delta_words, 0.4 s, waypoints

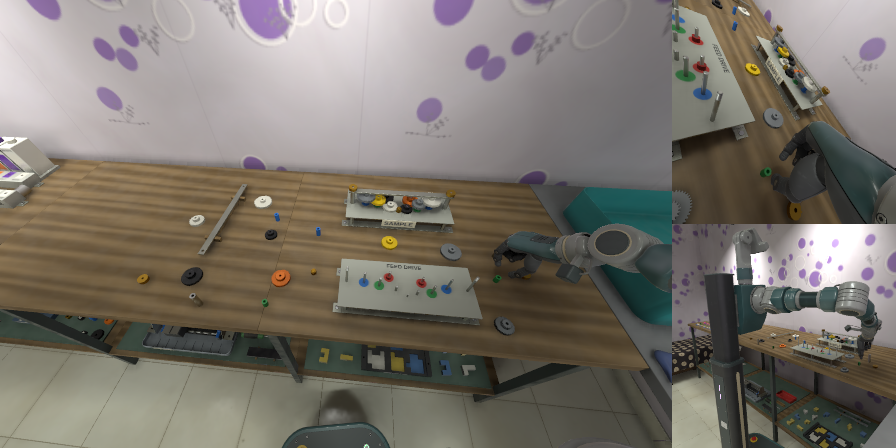R 419 536 334, -1 100 0, -49 -1 87, 11, tips 15 28 124, 16 65 125, 6 43 74, -10 40 66, -21 39 60. Base. Camera 592, 0 74 67, 100 0 0

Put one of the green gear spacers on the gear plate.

R down 11 tipaway 0 open 1t500501500i500501500m500500500r500500499l500500500
